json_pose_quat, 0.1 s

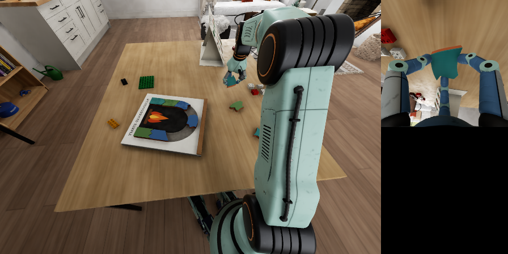R 541 -311 92, 20 -16 -97, 78 63 5, 52, tips 0 -35 146, 31 17 146, -28 16 145. Base. Head -26 54. Camera 73 178 522, 52 -26 -81, -44 -90 0
{"arm": {"position": [0.541, -0.311, 0.092], "rotation": [0.124, 0.430, 0.894, -0.030], "gripper": 0.052, "thumb": [0.000, -0.035, 0.146], "index": [0.031, 0.017, 0.146], "middle": [-0.028, 0.016, 0.145]}, "base": [0.000, 0.000, 0.000], "head": [-0.457, 0.951]}

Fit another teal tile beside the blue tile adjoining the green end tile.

{"arm": {"position": [0.530, -0.285, 0.107], "rotation": [0.221, 0.456, 0.861, -0.035], "gripper": 0.037, "thumb": [0.000, -0.022, 0.143], "index": [0.017, 0.006, 0.141], "middle": [-0.016, 0.009, 0.141]}}
